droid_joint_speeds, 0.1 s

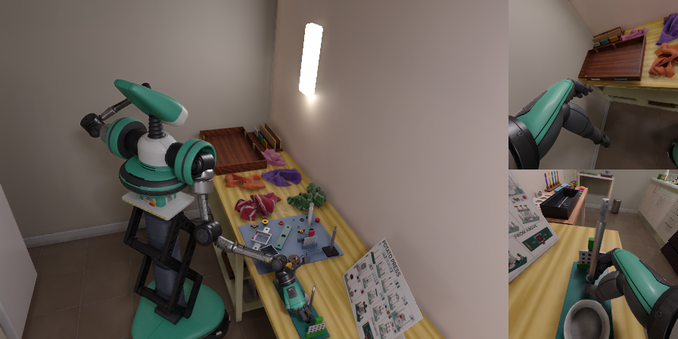R joints -19 14 87 81 -6 -52 78, -89 -802 888, 25 -43 -87, -82 -57 4, 15, tips 15 34 124, 24 64 125, 5 62 125, -10 43 56, -22 42 51. L joints 30 80 0 129 77 -90 38, 394 314 1250, 0 0 -100, -100 0 0, 96, tips 15 12 123, 21 -106 124, 4 -106 125, -13 -107 122, -28 -104 102. Torso joints 389. Base. Camera -960 -1010 2044, 75 41 -52, 50 -86 4

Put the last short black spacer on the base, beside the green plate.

[0.00, 0.00, 0.00, 0.01, 0.00, 0.00, 0.00, 1.00, -0.010, -0.067, 0.026, 0.011, 0.033, 0.013, 0.001, 0.046, 0.022, 0.000, 0.000, 0.000, 0.000, 0.000, 0.000, -0.01, 0.00, 0.01, 0.00, 0.00, 0.00, 0.00, 0.00, 0.000, 0.000, 0.000, 0.000, 0.000, 0.000, 0.000, 0.000, 0.000, 0.000, 0.000, 0.000, 0.000, 0.000, 0.000, 0.000, 0.000, 0.000, 0.00]
